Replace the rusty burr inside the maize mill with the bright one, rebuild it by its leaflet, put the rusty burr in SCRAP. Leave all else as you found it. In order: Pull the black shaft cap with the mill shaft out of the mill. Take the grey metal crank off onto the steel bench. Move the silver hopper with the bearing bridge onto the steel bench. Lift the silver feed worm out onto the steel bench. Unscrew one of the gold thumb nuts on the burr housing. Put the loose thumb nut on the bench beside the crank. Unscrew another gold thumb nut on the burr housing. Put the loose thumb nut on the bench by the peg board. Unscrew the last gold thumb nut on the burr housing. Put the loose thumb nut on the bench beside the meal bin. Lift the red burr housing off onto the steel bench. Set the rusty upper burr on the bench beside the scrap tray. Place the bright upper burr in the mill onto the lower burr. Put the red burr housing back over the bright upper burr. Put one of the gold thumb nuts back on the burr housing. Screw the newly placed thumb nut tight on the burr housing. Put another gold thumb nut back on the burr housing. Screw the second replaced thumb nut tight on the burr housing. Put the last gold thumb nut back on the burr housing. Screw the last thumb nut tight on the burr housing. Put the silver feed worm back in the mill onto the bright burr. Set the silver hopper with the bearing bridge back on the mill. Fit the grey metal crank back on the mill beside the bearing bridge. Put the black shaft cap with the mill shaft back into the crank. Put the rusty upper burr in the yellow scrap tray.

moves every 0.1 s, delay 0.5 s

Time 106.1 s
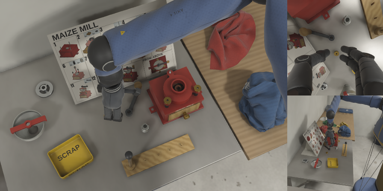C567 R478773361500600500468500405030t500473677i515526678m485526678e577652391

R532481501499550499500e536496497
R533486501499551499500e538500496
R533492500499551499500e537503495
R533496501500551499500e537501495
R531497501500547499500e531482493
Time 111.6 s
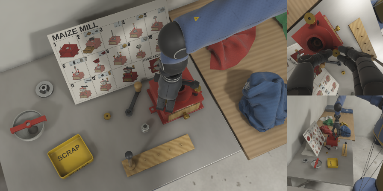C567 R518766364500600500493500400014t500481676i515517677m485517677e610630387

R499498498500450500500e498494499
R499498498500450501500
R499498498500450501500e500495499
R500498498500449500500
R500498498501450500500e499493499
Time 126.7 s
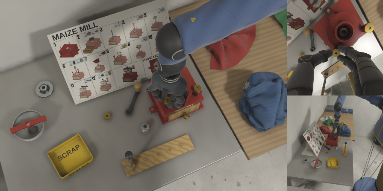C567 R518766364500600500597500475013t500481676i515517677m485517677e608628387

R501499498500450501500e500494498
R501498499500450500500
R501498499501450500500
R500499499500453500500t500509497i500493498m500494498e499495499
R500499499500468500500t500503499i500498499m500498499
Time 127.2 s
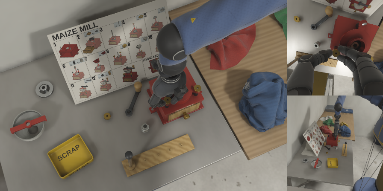C567 R518766363500600500572500569013t500481676i515517677m485517677e607624386

R500499499500488500500t500499500i500501500m500501500e507510502
R499498499500515500500t500498500i500503500m500502500e514522504
R499498499500536500500t500497500i500503500m500503500
R499498499500547500500i500503500e505511501
R499497499500550500500m500502500
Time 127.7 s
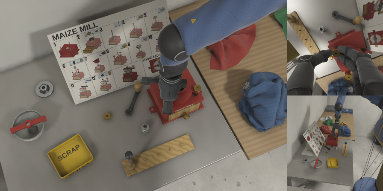C567 R518766363500600500503500600014t500481676i515517677m485517677e605620385

R498497499500550499500i500502500m500502500
R499498499500551499500t500499500i500502500m500502500e502508501
R498499499500550500500m500502500
R499499499500550500500t500499500i500502501
R500499499500550499500t500499500e503507501
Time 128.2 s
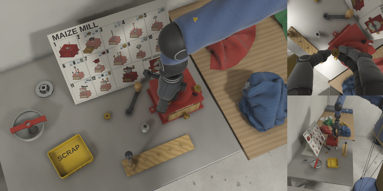C567 R518765363499600500548501588021t500477676i515520677m485520678e609626386

R500499500500550499500
R499498500501550500500
R500499499501550500500e505508501
R501499499500550499500
R500499499500550500500e503507500
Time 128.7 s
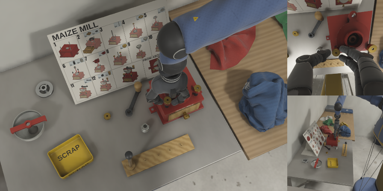C567 R518765364500600500600500506025t500476676i515523678m485523678e610630387

R500499499500551500500
R500498499500550500500
R501498499500550499500e505507501
R501499499500549499500
R500500498500548500500e503506500
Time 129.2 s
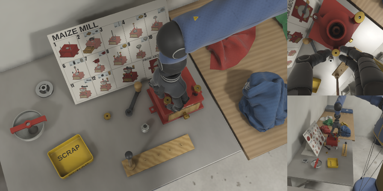C567 R518765364500600500566500425025t500475676i515523678m485523678e612634388

R500500498500547500500e504499500
R500498498500548500500e502497499
R500498498500549500500
R501499498500550500500e507508500
R501499498500551500500
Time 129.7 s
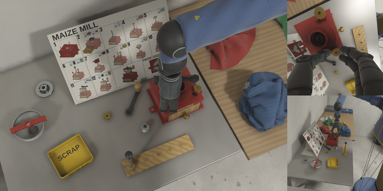C567 R518765364500600500490500401025t500475676i515523678m485523678e613636388

R500499498500550500500e504506500
R500499498499548499500
R499498498499548500500
R499499497500548500500e505507500
R500499497500548500500
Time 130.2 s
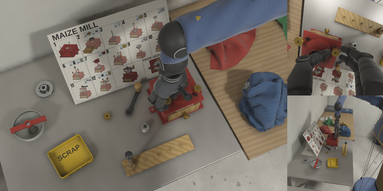C567 R519765364500600500416500446025t500475676i515523678m485523678e614637388

R499499498500548499500
R499500498500547499500i500499500e503506501
R499500498500536500500t500504500i500495500m500496500
R499500498500520500500
R500500498500508500500t500504500i500495500
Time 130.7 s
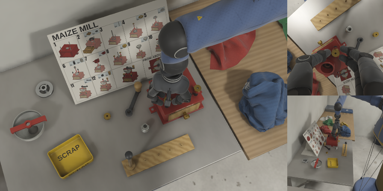C567 R519765364500600500405500531025t500475676i515523678m485523678e615640388

Rt500501500i500499500m500500501
Rt500504499i500497499m500497500
Rt500507497i500495498m500495498
hold
R499498499501487500500t500508497i500493498m500494498
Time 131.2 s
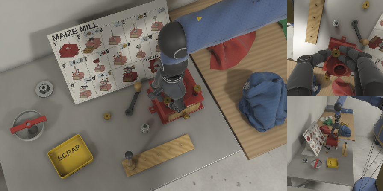C567 R519766363500600499440500580019t500478676i515519678m485520678e616643388

R499498499501469500500t500508497i500493498m500494498e502496500
R500498500500456500500t500509497i500492498m500494498
R500498500500452500500t500511496i500492497m500493497e501495499
R500498500500452500500t500512496i500491497m500492498
R499498500500452500500t500513496e501495500
R499498500500452500500
R499498500501451501500m500492497e501495499
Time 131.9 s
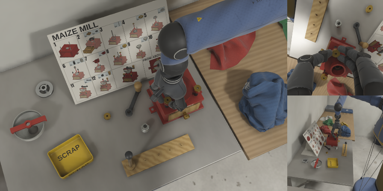C567 R519766363500600500426500567015t500480676i515517678m485518677e615642388

R499499500501451501500
R499498499500450500500e498495499
R498498499500450500500
R498498499500450500500e497493499
R498498499500450500500
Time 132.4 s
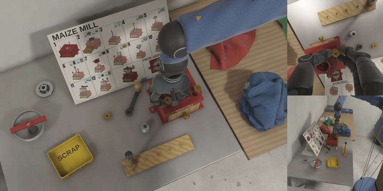C567 R519766364500600499401500485014t500481676i515516678m485517678e614639388

R498499499500450500500
R498499498500450501500e499495499
R498498498500449501500
R498498498501450501500
R498499498501450501500e498496499
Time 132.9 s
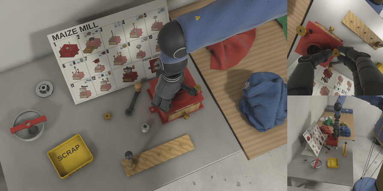C567 R519766364500600500451500413013t500481676i515517678m485517678e613636388

R499498497500450500500
R499498497500450500500
R499499497500450500500e499494499
R499498497500449500500
R500498497500449500500
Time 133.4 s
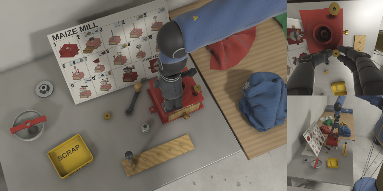C567 R518766365500600500539500408013t500481676i515517678m485518678e611633387

R500499497500450501500e501496499
R500499498500450501500
R500498498500450500500
R501498498500450500500e499494498
R501499498500450500500
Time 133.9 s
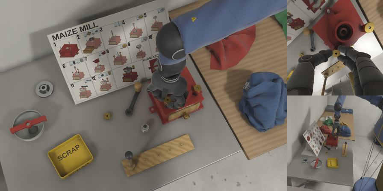C567 R518766364500600500599500485013t500481676i515517678m485518678e608628387

R501498498500450501500
R501498499500450501500e500494498
R501499499500450500500
R500499499501459500500t500506498i500495499m500496499
R500499499500477500500t500501500i500501500m500501500e505506501
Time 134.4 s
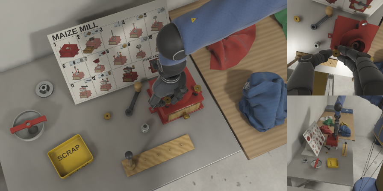C567 R518766363500600500578500562013t500481676i515517678m485518678e607625386

R500498499500502500500t500499500i500502500m500502500e511518503
R499498499500527500500t500498500i500503500m500503500
R499498500500543500500t500496500i500504500m500503500
R498498499500548499500t500497499m500504500
R498498499500549499500m500504500e503507501
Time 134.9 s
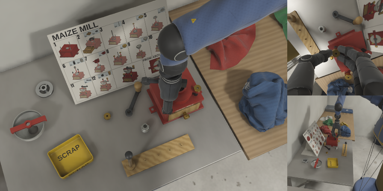C567 R518766363500600500503500600014t500481676i515517678m485518678e606622386

R498497499500549500500i500502500m500502500
R500498499500549500500t500499500
R500499499500549499500e503506501
R499499499500549499500
R499498500501550500500i500502500
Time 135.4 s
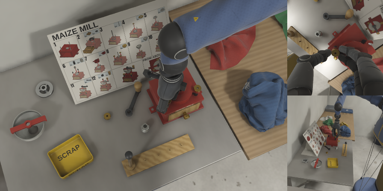C567 R518765363500600500547500588022t500477677i515521678m485521678e609628387

R500499500501550500500e506508501
R500499499500550500500
R499499499500550500500
R500499499500551499500e505507501
R501498499500551499500
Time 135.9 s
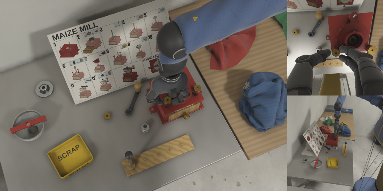C567 R518765364500600500598500518025t500475676i515522678m485523678e610631387

R500498499500550500500e505506500
R500499498500549500500
R500499498500548500500e504502500
R501499499500547500500e502497499
R500498499500548499500
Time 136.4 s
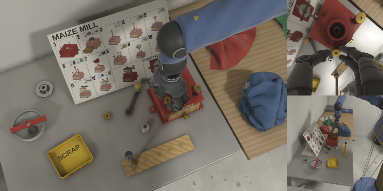C567 R518765364500600500567500426025t500475676i515524678m485523678e612635388

R500498498499549499500e503505500
R501499498500550500500
R501498499500549500500
R501499498500548500500e506508500
R500500498500548500500
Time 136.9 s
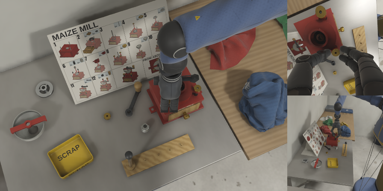C567 R518765364500600500485500401025t500475676i515524678m485523678e613636388

R499500497500537500500t500504500i500496500m500496500
R499500498500520500500e503503500
R500499499500507500500t500504500i500496500m500496500
Rt500499500i500496500m500496500
Rt500502499i500499499m500499499
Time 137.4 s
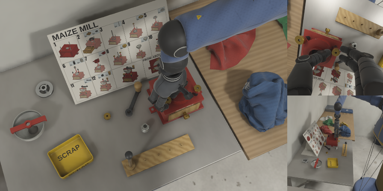C567 R519765364500600500418500443025t500475676i515524678m485523678e615639388

Rt500507497i500496498m500496498
Rt500511496i500493497m500494497
R499499499500488500500m500494498
R498498499500469500500t500510497m500494498
R498498499501456500500t500511496i500493498m500493498e499495500
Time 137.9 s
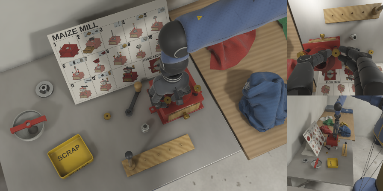C567 R519765364500600500403500475018t500478676i515519678m485518677e615640388

R498498499501451500500
R498498499500450500500t500512496i500493498m500493498e498493499
R498499499500451500500
R498498499500452500500
R498498498500451500500e499496500
R498499498500451501500
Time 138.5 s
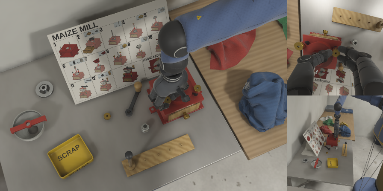C567 R519766364500600500419500442014t500480676i515517677m485517676e614639388

R498499498500450501500e499494499
R499498497501450500500
R499498497501451500500
R499499497500451500500e501496500
R499499497500451500500
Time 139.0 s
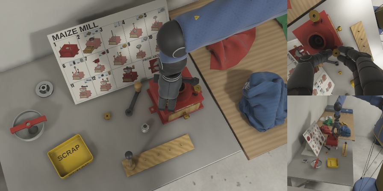C567 R518765365501600500494500400014t500481676i515517677m485517677e612636388

R499499497500451500500e498493499
R500499497500451500500
R500498498500451501500
R500499498500452501500e502495499
R500499498500452500500
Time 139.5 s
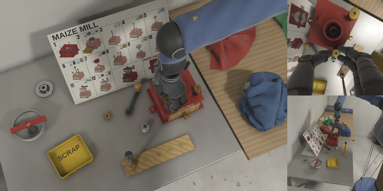C567 R518765364500600500574500433014t500481676i515517677m485517677e611632388

R500499498500451500500
R500499498500452500500e501496499
R501498498500452501500
R501498498500452501500e501494498
R501499499500451500500
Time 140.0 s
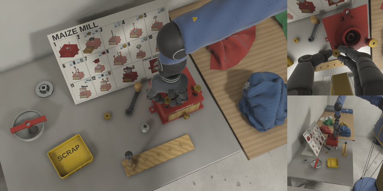C567 R518765364500600500597500525014t500481676i515517677m485518677e608628387

R500499499501451500500
R500499499501459500500e500495499
R500498499500477500500
hold
hold
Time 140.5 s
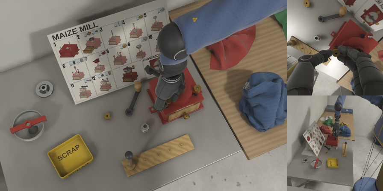C567 R518765363500600500550501587014t500481676i515517677m485518677e608625386

hold
R500497499e506505501
R500495499e509509501
R499494499e509509501
R499494499e508509501
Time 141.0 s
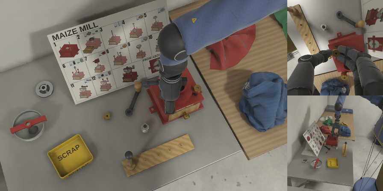C567 R518765363500600500495500600014t500481676i515517677m485518677e607622386

R499494499e508507501
hold
hold
hold
R500488498
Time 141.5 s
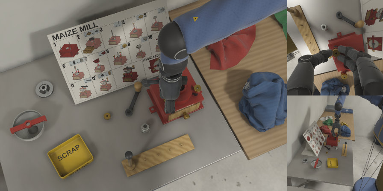C567 R518764363500600500496500600014t500481676i515517677m485518677e609625386

R498479497500502500500
R491478493500513500500
R484484490500526500500
R478493487500536500500e479500503
R475500486500541499500e473503505
R473507484500543499500e469509506
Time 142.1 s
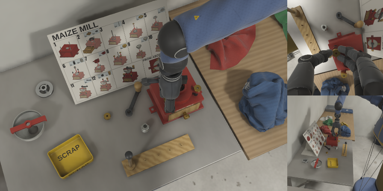C567 R518762363500600500496500600013t500481676i515517677m485518677e610625386

R473514483500544500500e468517506
R473520483500543500500e468521506
R472523483500544500500e467524506
R472525483501545500500e465528505
R472526482501546500500e466530504
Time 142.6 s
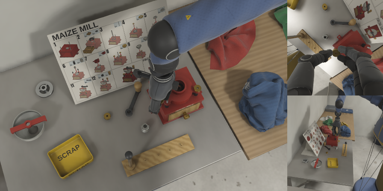C567 R510756359500600500543500590013t500481676i515517677m485518677e602623387

R472527482501546500500e468531503
R472527482500546501500e470531501
R472527483501547501500
R472526483501547500500
R472526483500546500500
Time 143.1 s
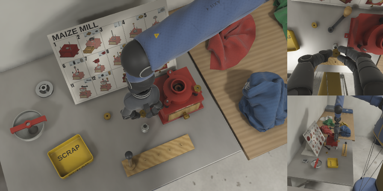C567 R495767351501600500595499532013t500481676i515517677m485518677e582633389

R474526484500543501500e474532496
R482525489501529501500
R492521494501513501500
R499516497
R500510499500501500500t500509496i500494498
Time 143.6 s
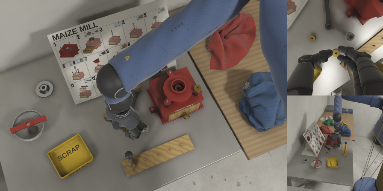C567 R480782342501600500586499449013t500481676i515517677m485518677e563649389

R500505499t500503499i500498499m500497499
Rt500499500i500501500m500501500
Rt500498500i500502500m500502500
Rt500497500i500503500m500503500
Rt500496500i500504500m500504500
